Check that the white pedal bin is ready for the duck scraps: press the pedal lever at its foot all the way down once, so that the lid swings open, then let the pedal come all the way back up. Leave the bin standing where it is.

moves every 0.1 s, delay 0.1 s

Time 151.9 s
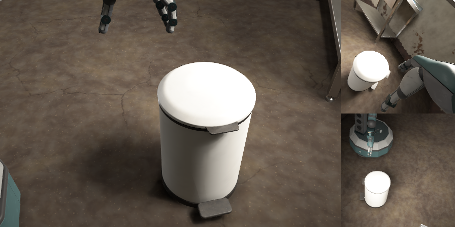C543 R484574386500600499599500512096t515488623i521606624m504606625e405449374

hold
Rt507504501i500503499m500501500
Rt537527501i501509496m500509499
Rt557557487i503525486m500522495
Rt549581466i505530479m500538483
Rt509586453i504527478m500535479
Rt485560464
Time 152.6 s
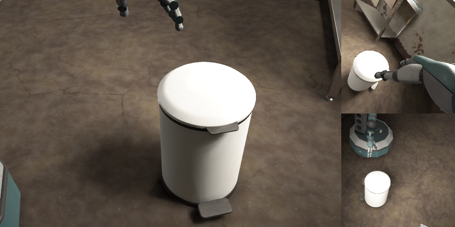C543 R484574386500600499599500511073t575541611i524627613m504631619e405449374

Rt479530482i501505495m500508492
Rt488510495i499500500m500501499
Rt495495505i493477517m500479514
Rt493479512i490443526m500426519
Rt483465511i494423518m501400484
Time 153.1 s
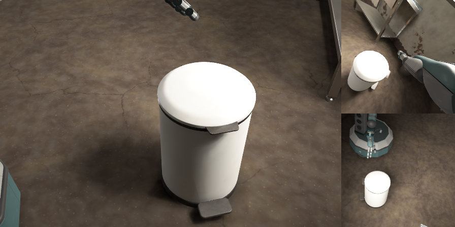C543 R484574386500600499599500511024t558600578i523632609m504646608e405449374

Rt472457500i498440505m502423455
Rt473466494i501469498m501467456
Rt481477493i500491498
Rt491489497m501499494
Rt497498498i500496499
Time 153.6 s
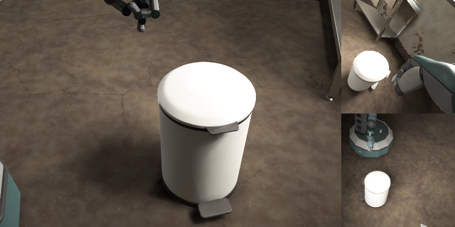C543 R484574386500600499599500511000t526548584i517555627m505543577e405449374

R501500499501502499500t498498499i500496499
R502501498504505498500i500496499m500500499
R505502496507509497500
R507503494509512496500
R509503493510514495500t500500499
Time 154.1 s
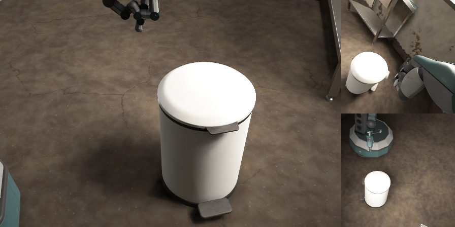C543 R485574385502600503600498506000t522544581i517549625m506544575e406450373

R509503492511514494500
R510504491511514494500
R511505490511513494500
R513505490511513494500
R513506490512513494500
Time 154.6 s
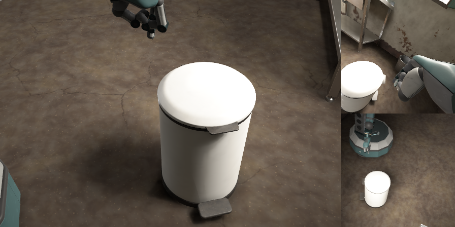C543 R490576382514597520598490481000t521544580i517548625m506543574e408454370

R514506488512513494500
R516507487512513494500
R517507486512513494500
R517508486512512494500
R519508485512512493500
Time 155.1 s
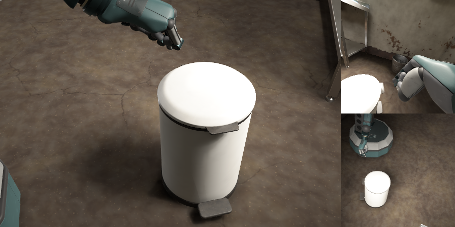C543 R499579377530589535589487456000t521544580i517548625m506543574e411463367

R521508484513512493500
R523509482513512493500
R524510480513512493500
R524510480512511493500
R523509482511509494500
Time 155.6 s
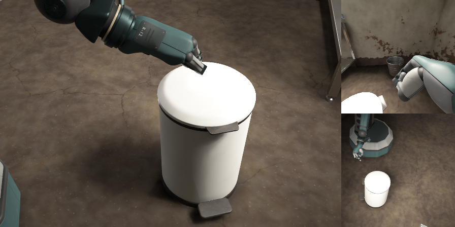C543 R512583368550573546574491433000t521544580i517548625m506543574e414476363

R520508484508507495500
R515506486506505496500
R509504491504503498500
hold
R501500498
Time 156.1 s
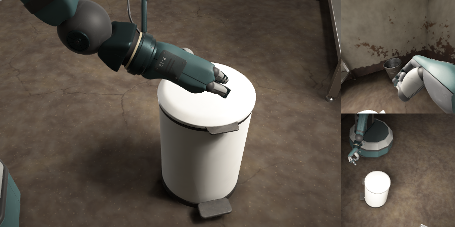C543 R522587362561562549565496424000t521544580i517548625m506543574e415489360

hold
R500500499500500500500
hold
hold
R499502500
R499505500e500505500
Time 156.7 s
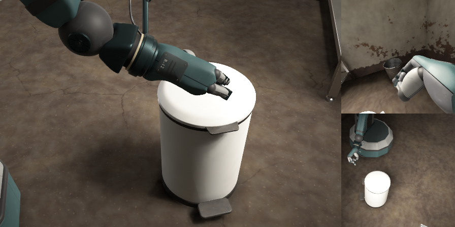C543 R522587361561562549565496424000t521544580i517548625m506543574e415489360

R500508500e501508500
R500511500e500512500
R500514500e500515500
R500518500e500518500
R500521500e500522500
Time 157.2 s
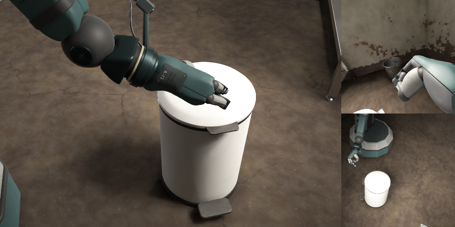C543 R522593361561562549565496424000t521544580i517548625m506543574e415494360

R500523500e500523500
R500524500e500524500
R500523500e500524500
R500520500e500521500
R500517500e500518500
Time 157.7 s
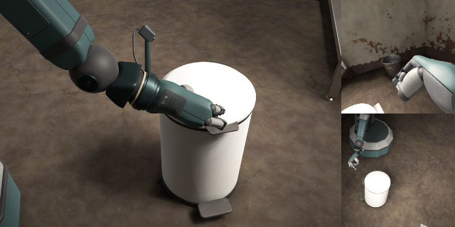C543 R522605361561562549565496424000t521544580i517548625m506543574e415506360

R500516500e500516500
R500514500e501514499
R500517500e500517500
R500520500e500520500
R500521500e500521500
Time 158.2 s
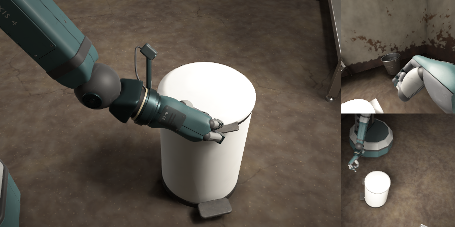C543 R522613361561562549565496424000t521544580i517548625m506543574e415515360

R500519500e500519500
R500518500e500519500
R500517500e500517500
R500516500e500516500
R500516500e500516500
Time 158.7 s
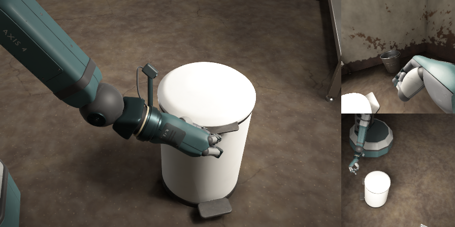C543 R522624361561562549565496424000t521544580i517548625m506543574e415525360

R500516500e500516500
R500516500e500516500
R499516500e501516499
R499516500e501516499
R500518500e500518500
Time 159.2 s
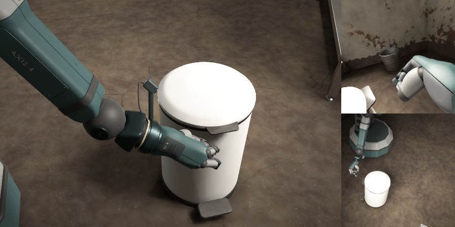C543 R522632361561562549565496424000t521544580i517548625m506543574e415534360

R501519500e500520500
R500520500e500521500
R500518500e500519500
R500515500e501515499
R500516500e500517500
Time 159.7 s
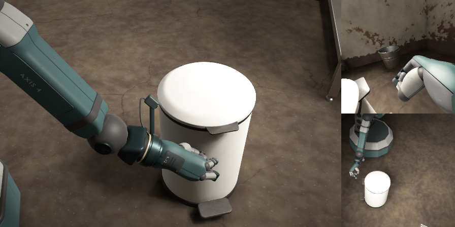C543 R522642361561562549565496424000t521544580i517548625m506543574e415544360

R500517500e500517500
R500517500e500517500
R500516500e500516500
R500517500e501518499
R500519500e500519500
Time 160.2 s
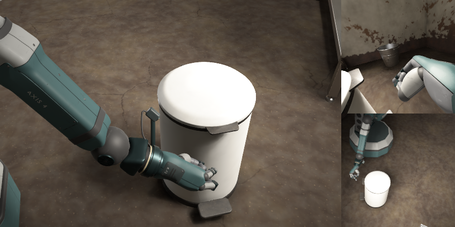C543 R522651361561562549565496424000t521544580i517548625m506543574e415552360

R500519500e500519500
R500518500e501518500
R500520500e500520500
R500522500e500522500
R500522500e500522500
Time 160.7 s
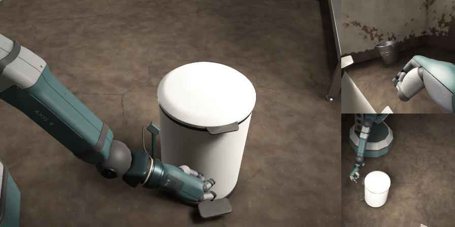C543 R522661361561562549565496424000t521544580i517548625m506543574e415562360

R500520500e500520500
R500520500e500521500
R500520500e500520500
R500518500e500518500
R499517500e501516499
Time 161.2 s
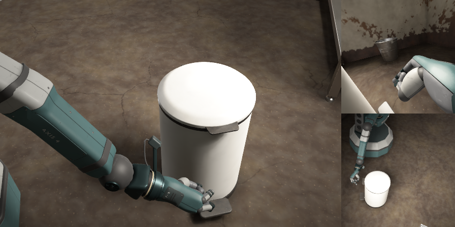C543 R522671361561562549565496424000t521544580i517548625m506543574e415573360

R499519499e500519500
R500520499e500521500
R500518500e501518499
R500516500e500517500
R500515500e501515500
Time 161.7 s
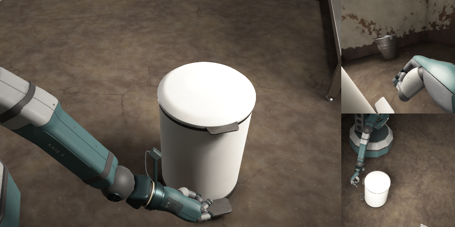C543 R522681361561562549565496424000t521544580i517548625m506543574e415583360

R500512500e501512500
R500509500e501509500
R500505500e501505500
R500502500
hold
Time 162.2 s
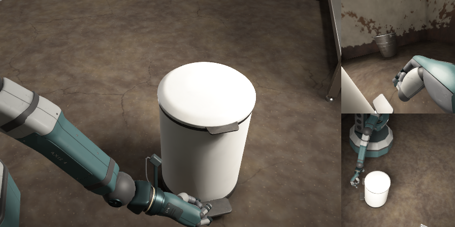C543 R522687361561562549565496424000t521544580i517548625m506543574e415589360

hold
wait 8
R500501500e500502500
R500507500e500507500
R500515500e500516500
R500523500e500523500
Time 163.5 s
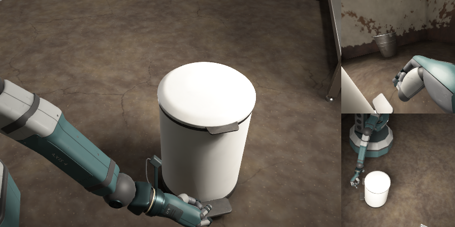C543 R522689361561562549565496424000t521544580i517548625m506543574e415590360

R500524500e500525500
R500522500e500523500
R500518500e501518500
R500514500e501514499
R500508500e501508499
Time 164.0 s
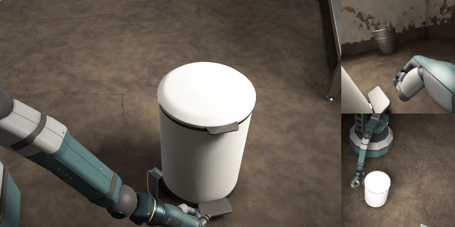C543 R522700361561562549565496424000t521544580i517548625m506543574e415601360

hold
hold
R500500500
hold
R500501501
R502504509500499500500
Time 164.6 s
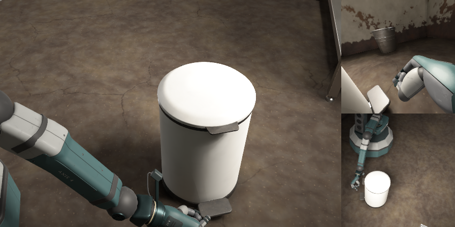C543 R522701361561562549565496424000t521544580i517548625m506543574e415603360

R504507518500497500500
R506513525500496499500
R506519527500496499500
R505521521500497500500
R503519513
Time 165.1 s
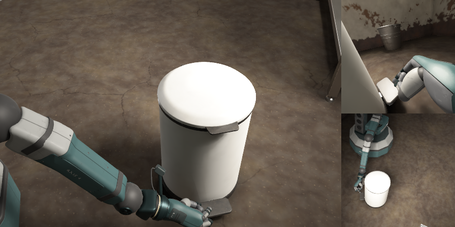C543 R524708372559562553569496428000t521544580i517548625m506543574e415611364

R501517505
R500515502500500499500
R500513500
R498518500500500501500
R497522501
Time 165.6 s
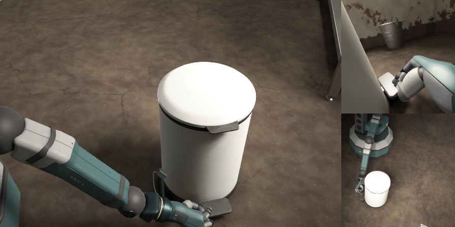C543 R525713373560560553569495428000t521544580i518544623m506543574e413621365

R496525502i499505502
R496526502
R496525502i499507502
R496523502
R496520501
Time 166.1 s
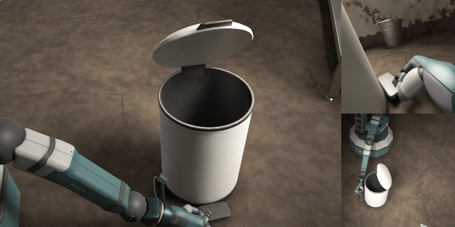C543 R525719374559560553569495428000t521544580i518544623m506543574e411629365

hold
R496514501i498507502
hold
Ri498508503
R495513501i498509503
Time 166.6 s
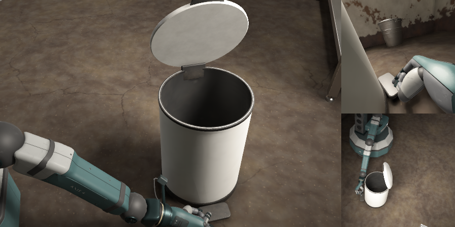C543 R526720374560560553569495428000t521543580i518544623m506543574e410632365

R495509501i498510503
R495503501i497511503
R496496501i497511503
R498490500
R500484500
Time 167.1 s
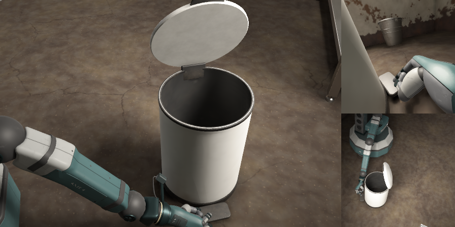C543 R524719374558561553570496428000t521544580i516553626m506543574e411628366

R500483500i498504501
R500481499i499502500
R500478498i499499500
R499470493500501500500i501493498
R497464488500502500500i501493498
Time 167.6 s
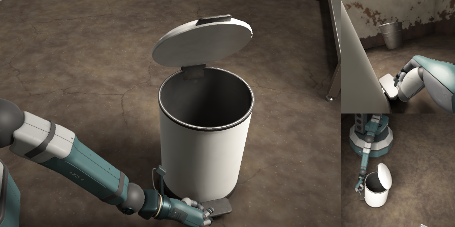C543 R524709373558561553569496428000t521544580i516555627m506543574e414616365

R496459482500503500500
R496458479500503500500
R496460478500503500500
R496465478500503500500
R496473481500503501500
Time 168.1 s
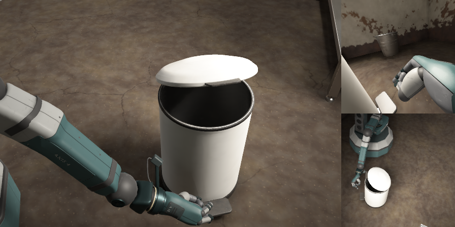C543 R522688363562561550565496424000t521544580i517548625m506543574e414593361

R497480486500502501500
R499489492
hold
hold
R500500500
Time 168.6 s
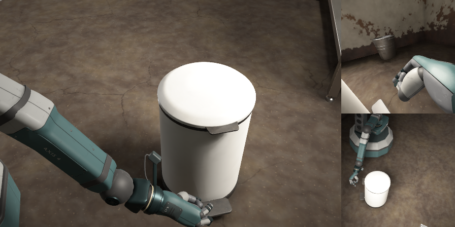C543 R522681358562562548563496423000t521544580i517548625m506543574e413584358

hold
hold
hold
hold
hold
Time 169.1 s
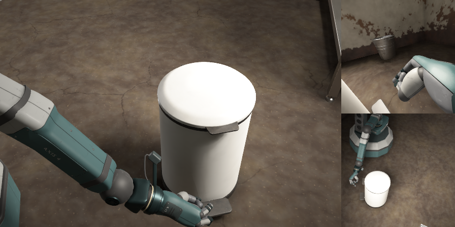C543 R521681358562562548563496423000t521544580i517548625m506543574e413584358

hold
hold
hold
hold
hold
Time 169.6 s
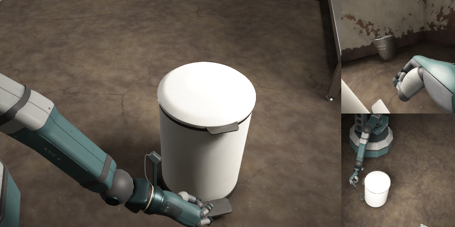C543 R522681358562562548563496423000t521544580i517548625m506543574e413584358

done
